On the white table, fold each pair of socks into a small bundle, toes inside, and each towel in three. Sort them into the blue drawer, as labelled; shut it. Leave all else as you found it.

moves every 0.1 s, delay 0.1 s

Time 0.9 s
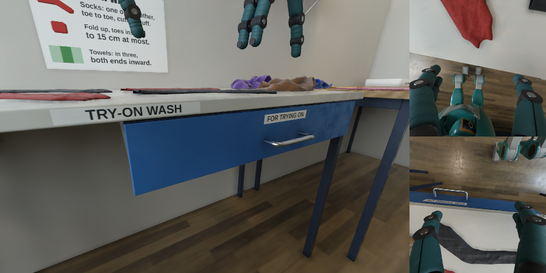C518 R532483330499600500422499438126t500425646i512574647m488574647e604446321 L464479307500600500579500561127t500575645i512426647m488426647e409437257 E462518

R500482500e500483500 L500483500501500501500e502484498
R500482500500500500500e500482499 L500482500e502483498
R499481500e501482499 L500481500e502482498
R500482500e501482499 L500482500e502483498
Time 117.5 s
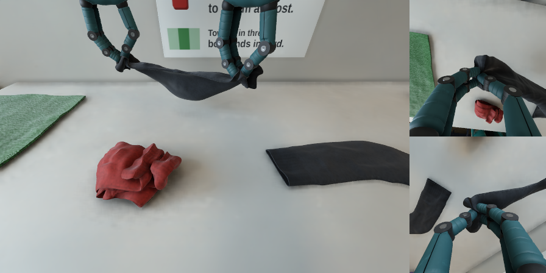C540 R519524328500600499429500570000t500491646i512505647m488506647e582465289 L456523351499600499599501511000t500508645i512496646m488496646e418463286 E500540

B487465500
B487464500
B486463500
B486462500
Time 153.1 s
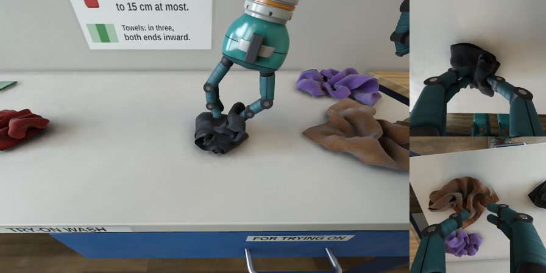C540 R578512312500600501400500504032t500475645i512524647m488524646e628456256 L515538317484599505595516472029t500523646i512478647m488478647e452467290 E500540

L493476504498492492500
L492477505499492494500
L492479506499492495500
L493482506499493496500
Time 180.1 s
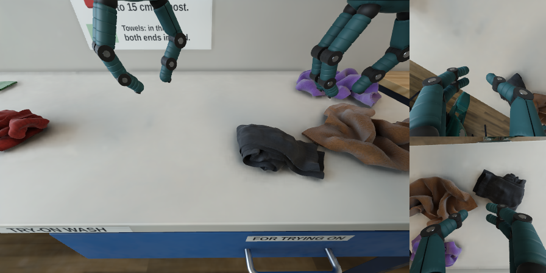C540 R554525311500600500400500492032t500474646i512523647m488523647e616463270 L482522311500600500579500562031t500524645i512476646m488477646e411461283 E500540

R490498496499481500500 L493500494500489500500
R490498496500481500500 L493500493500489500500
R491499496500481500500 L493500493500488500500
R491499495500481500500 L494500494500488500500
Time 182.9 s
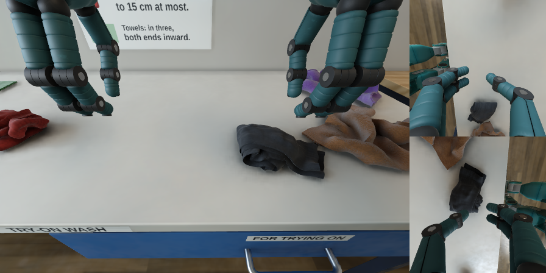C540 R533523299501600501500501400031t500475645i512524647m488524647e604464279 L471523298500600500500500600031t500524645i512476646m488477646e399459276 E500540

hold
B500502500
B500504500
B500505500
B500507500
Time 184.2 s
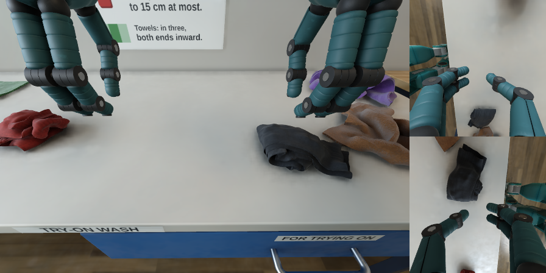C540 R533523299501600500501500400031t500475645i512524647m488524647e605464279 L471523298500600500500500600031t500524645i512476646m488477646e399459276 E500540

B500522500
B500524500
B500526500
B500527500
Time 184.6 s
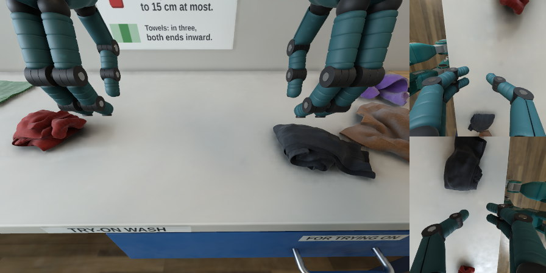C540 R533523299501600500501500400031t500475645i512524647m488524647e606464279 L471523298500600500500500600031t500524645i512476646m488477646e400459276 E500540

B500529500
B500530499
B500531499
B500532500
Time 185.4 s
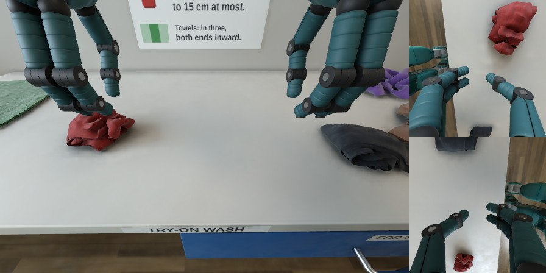C540 R533523299501600500501500400031t500475645i512524647m488524647e604464279 L471523298500600500500500600031t500524645i512476646m488477646e399459276 E500540

B500537499
B500537500
B500538500
B500539499
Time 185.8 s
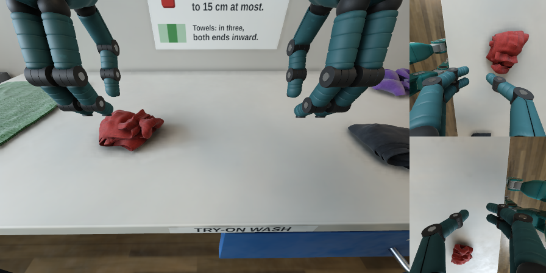C540 R533523299501600500501500400031t500475645i512524647m488524647e604464279 L471523298500600500500500600031t500524645i512476646m488477646e399459276 E500540

B500540499
B500540500
B500540500
B500540500
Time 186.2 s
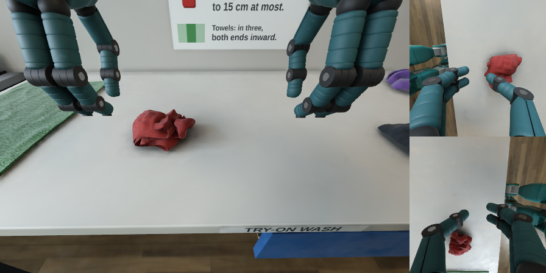C540 R533523299501600500501500400031t500475645i512524647m488524647e607464279 L471523298500600500500500600031t500524645i512476646m488477646e401459276 E500540

B500541499
B500541499
B500541500
B500541500
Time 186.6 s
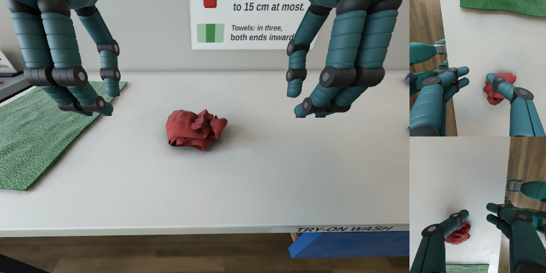C540 R533523299501600500501500400031t500475645i512524647m488524647e605464279 L471523298500600500500500600031t500524645i512476646m488477646e399459276 E500540

B500541500
B500541499
B500540499
B500540500
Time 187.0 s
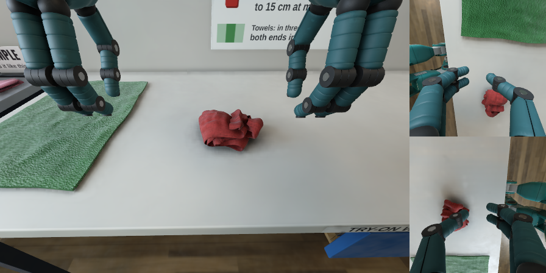C540 R533523299501600500501500400031t500475645i512524647m488524647e605464279 L471523298500600500500500600031t500524645i512476646m488477646e399459276 E500540

B500540500
B500539500
B500538499
B500537499
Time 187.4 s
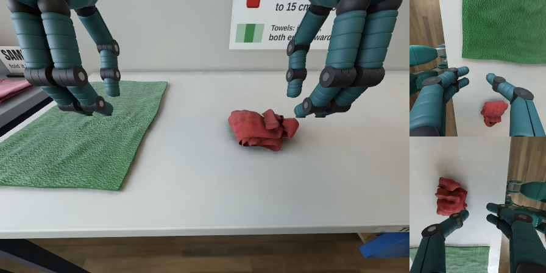C540 R533523299501600500501500400031t500475645i512524647m488524647e605464279 L471523298500600500500500600031t500524645i512476646m488477646e399459276 E500540

B500537500
B500536500
B500535500
B500534499
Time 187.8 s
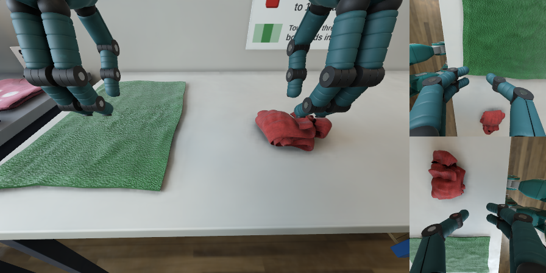C540 R533523299501600500501500400031t500475645i512524647m488524647e606464279 L471523298500600500500500600031t500524645i512476646m488477646e401459276 E500540

B500533499
B500532500
B500531500
B500530500
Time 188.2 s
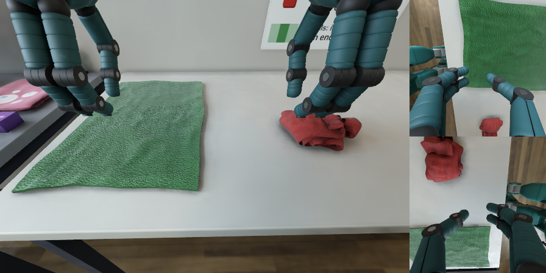C540 R533523299501600500501500400031t500475645i512524647m488524647e605464279 L471523298500600500500500600031t500524645i512476646m488477646e399459276 E500540

B500529500
B500527500
B500525499
B500524499
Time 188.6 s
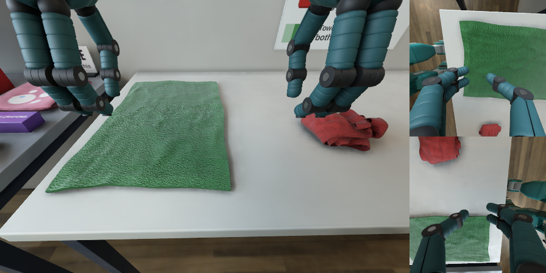C540 R533523299501600500501500400031t500475645i512524647m488524647e606464279 L471523298500600500500500600031t500524645i512476646m488477646e400459276 E500540

B500522500
B500521500
B500519500
B500518500
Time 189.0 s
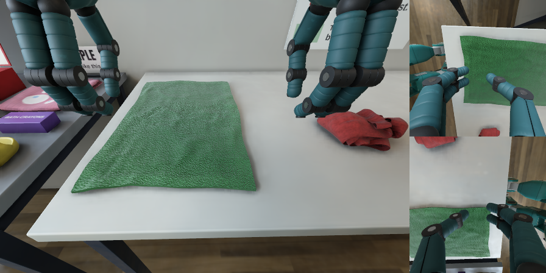C540 R533523299501600500501500400031t500475645i512524647m488524647e605464279 L471523298500600500500500600031t500524645i512476646m488477646e399459276 E500540

B500516500
B500514500
B500512500
B500511500
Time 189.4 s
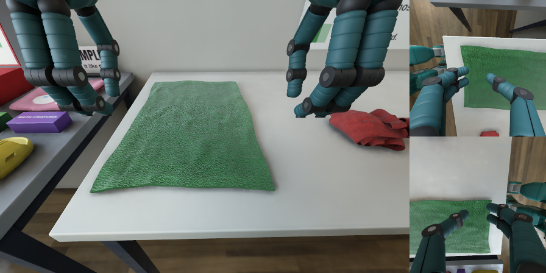C540 R533523299501600500501500400031t500475645i512524647m488524647e605464279 L471523298500600500500500600031t500524645i512476646m488477646e399459276 E500540

B500509499
B500507500
B500505500
B500504500
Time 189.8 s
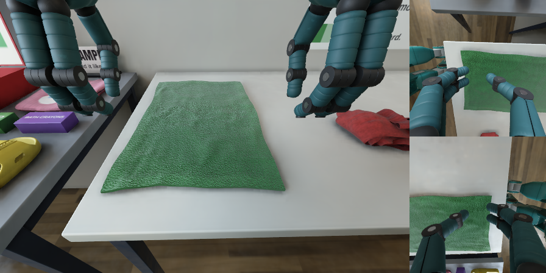C540 R533523299501600500501500400031t500475645i512524647m488524647e605464279 L471523298500600500500500600031t500524645i512476646m488477646e399459276 E500540

hold
hold
hold
R498505498 L501505497
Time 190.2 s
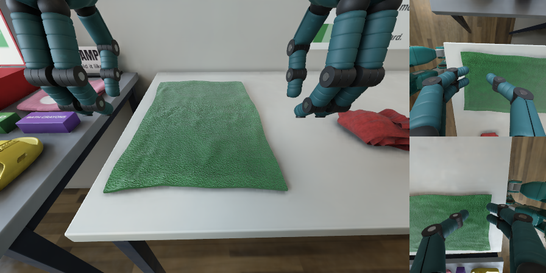C540 R533523299501600500501500400031t500475645i512524647m488524647e604464279 L471523298500600500500500600031t500524645i512476646m488477646e399459276 E500540

R494510497 L501510494
R492514496 L501514492
R492516495 L501515492
R492519495 L501518491
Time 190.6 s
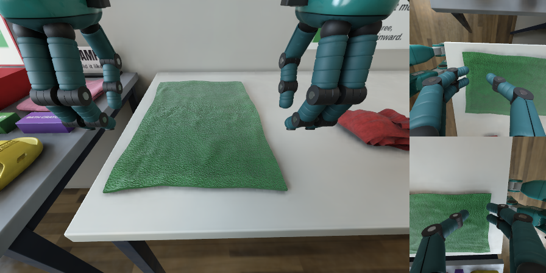C540 R530530297501600500501500400031t500475645i512524647m488524647e602468280 L472529295500600500500500600031t500524645i512476646m488477646e399462276 E500540

R492521495500499501500 L501521491
R493523496 L501523493500499500500
R494524497 L501524494
R496524498 L501523496
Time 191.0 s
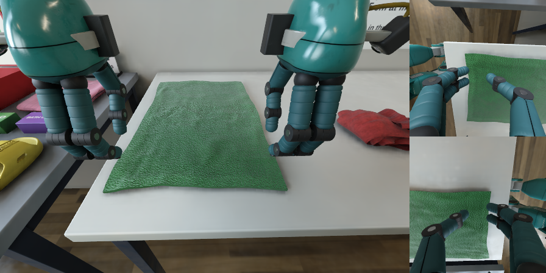C540 R528539295500600500502500400031t500475645i512524647m488524647e600474281 L472538292500600500499500600031t500524645i512476646m488477646e399468277 E500540

R498523499 L500523498
R500520500 L500521499
R500518500 L500519500
R500516500 L500516500
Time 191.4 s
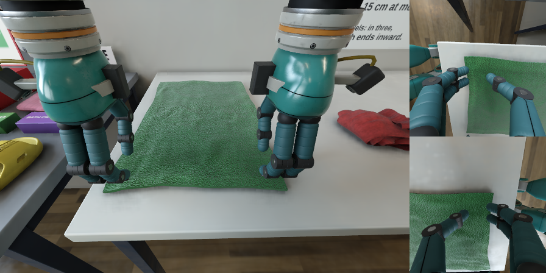C540 R527548295500600500502500400031t500475645i512524647m488524647e599479281 L472547292500600500499500600031t500524645i512476646m488477646e400473276 E500540

R500514500 L499513500
R500508499 L499508500
hold
hold
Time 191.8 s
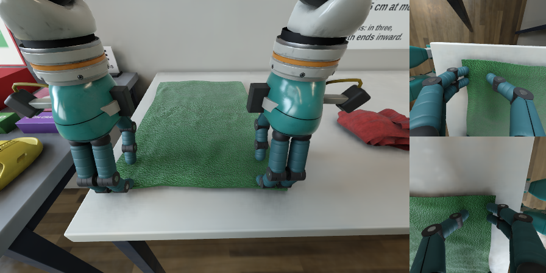C540 R527551295500600500502500400031t500475645i512524647m488524647e599481280 L472551292500600500499500600031t500524645i512476646m488477646e400476276 E500540

hold
R500501500
R500502500 L501501500
R500502500 L500502500
R500502500 L500503500
R500503500 L500503500
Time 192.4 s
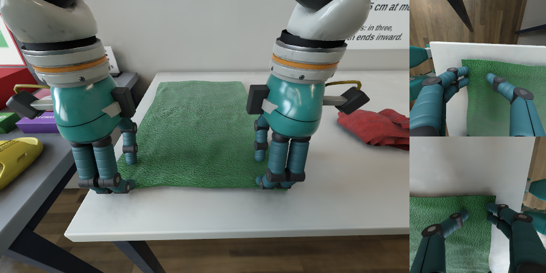C540 R527552295500600501502501400031t500475645i512524647m488524647e599482280 L472552292500600500499500600031t500524645i512476646m488477646e400476276 E500540

R500503500 L500503500
R500503500 L500503500t500501500
R500503500
R500503500499500500500
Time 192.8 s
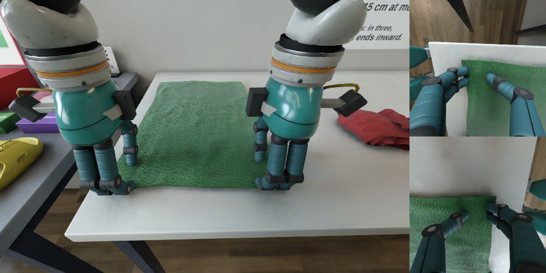C540 R527553295500600501502501400031t500475645i512524647m488524647e599482280 L472552292500600500499500600031t500524645i512477646m488477646e400477276 E500540

Lm500499501
R500502500
Lt500500501i500499501
Lm500498501
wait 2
R500502501t500505500i500495500m500495500 L500503501t500495500i500505500m500504500
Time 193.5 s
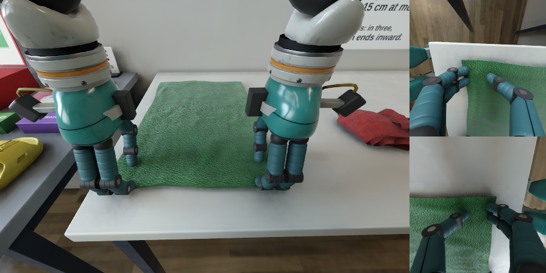C540 R527553295500600500502500400031t500475645i512524646m488524646e599482280 L472552292500600500499500600031t500524646i512477647m488477646e400476276 E500540

R500502502 L500502502
R500502502 L500502503t500494500m500505500
R500502502t500505500i500495500m500495500 L499502503t500494500i500505500m500504500
R501502503i500495500m500496500 L499502503t500495500i500504500m500504500
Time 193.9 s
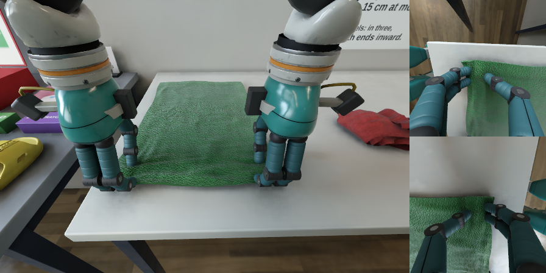C540 R527553296500600500502500400022t500480645i512519646m488519646e598482280 L472552293500600500499500600020t500519646i512482646m488481646e400476276 E500540

R501502503t500504500m500496500 L500502503t500494499i500504500m500504500
R501502503t500504500i500496500m500496500 L500502502t500494499i500504500m500504500
R500502503t500504500i500496500m500496500 L499502502t500495500i500504500m500504500
R500502503t500504500i500496500m500496500 L499502503t500496500i500504500m500504500
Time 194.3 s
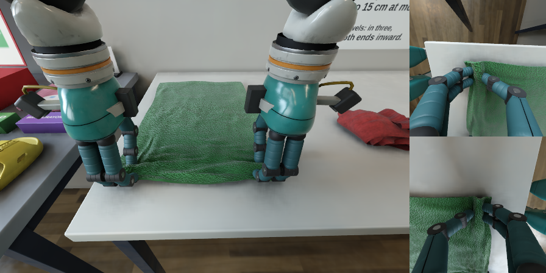C540 R527553297500600500502500400012t500485645i512514646m488514646e598482280 L472552293500600500499500600010t500512645i512486646m488486646e400476277 E500540

R501502502t500504500i500496500m500496500 L499502503t500496500i500504500m500504500
R501502502t500504500i500496500m500496500 L499502503t500496500i500504500m500504500
R501502503t500504500i500496500m500496500 L499502503t500496500i500504500m500504500
Rt500504500i500496500m500496500 Lt500496500i500505500m500504500
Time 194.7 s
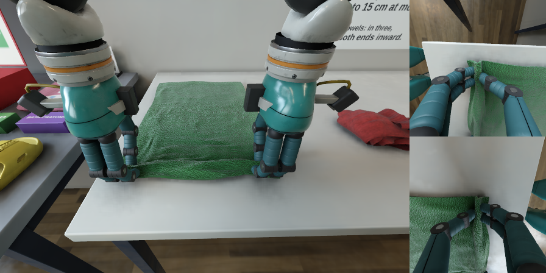C540 R527553298500600500502500400004t500489645i512510646m488511646e598482281 L472552295500600500499500600003t500509646i512489647m488489646e400476277 E500540

Rt500504500i500495500m500495500 Lt500495500m500504500
R501503501t500505500i500495500m500495500 L499503501t500499500i500506500m500505500
Rt500500499i500494500m500494500 L499503501i500501499m500506499
R501503501t500502499i500498499m500497499 Lt500500499m500507499
R501503501t500511495i500491496m500490496 L499503501m500507499
Rt500521490i500485492m500485492 Lt500494497i500505498m500504498
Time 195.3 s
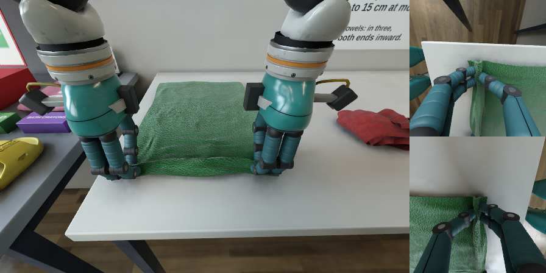C540 R527553298500600500502500400003t500488646i512508647m488508648e598482281 L472552295500600500499500600002t500510646i512490647m488491647e401476277 E500540

Rt500527486i500480490m500480490 Lt500484493i500512496m500511495
Lt500476487i500518492m500517491
Rt500525486 L499502500t500474485i500520491m500519490
R501502500
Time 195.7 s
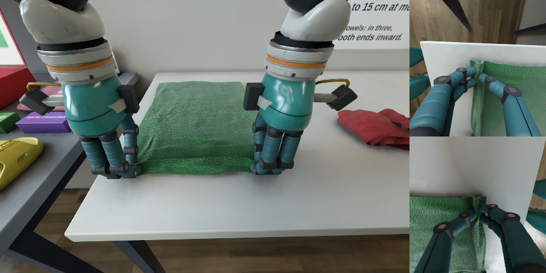C540 R527553298500600500502500400000t500491646i512507647m488508647e598482281 L472552295501600501499500600000t500508646i512492646m488492647e401476277 E500540

hold
R501499501 L499499500499500501500i500518491
R501495503 L499495502
R501491504499500500500 L499491504498500500500
R501488505 L499489505
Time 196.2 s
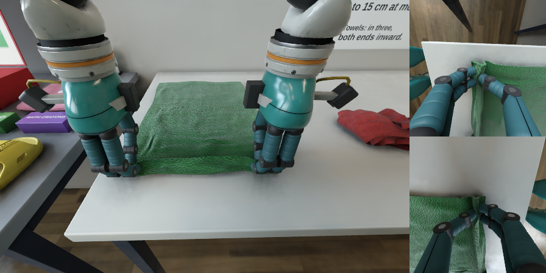C540 R527551299500600500502500400000t500491646i512507647m488508647e598481281 L472550295500600499499501600000t500508645i512492646m488492647e401475277 E500540

R501488505498500500500 L499488505498500500500
R501488506 L499488506498500501500
R501488508498501500500 L499488508498500501500
R501487509497500499500 L500488509497499500500
